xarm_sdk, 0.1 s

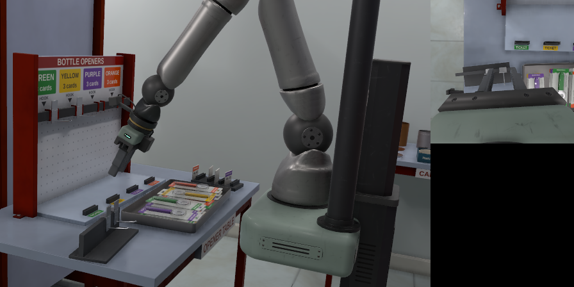R 479 119 949, 42 5 -90, 12 -99 0, 38. Base. Camera -153 1233 1279, 32 -93 -19, -94 -34 7
arm.set_servo_cartesian([479.5, 118.6, 949.2, 179.8, -25.2, 6.8])
arm.set_gripper_position(293)
base.move(0.0, 0.0, 0.0)

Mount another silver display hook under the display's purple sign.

arm.set_servo_cartesian([453.5, 150.7, 923.2, 179.8, -25.2, 7.8])
base.move(0.0, 0.1, 0.0)
